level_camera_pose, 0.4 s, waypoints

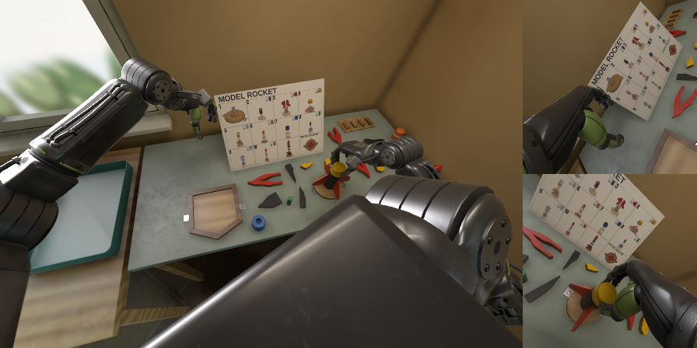R 266 535 385, -4 100 1, -29 -3 96, 36, tips 15 20 124, 24 71 126, 6 70 125, -10 42 56, -22 41 51. L -166 401 439, 0 100 -1, -30 0 -95, 62, tips 15 -8 125, 24 -85 126, 7 -85 126, -10 -40 66, -22 -39 60. Base. Camera 674, 0 83 55, 100 0 0
R567634346496600501471497596036t500500500i500500500m500500500r500500500l500500500 L459600360500600499470500405062t500500500i500500500m500500500r500500500l500500500 B500500500

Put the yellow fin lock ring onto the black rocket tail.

R567634346498600504552498585021t502522495i498488497m500490497l501499501 L459600360500600500470500405062m500499500l501500499
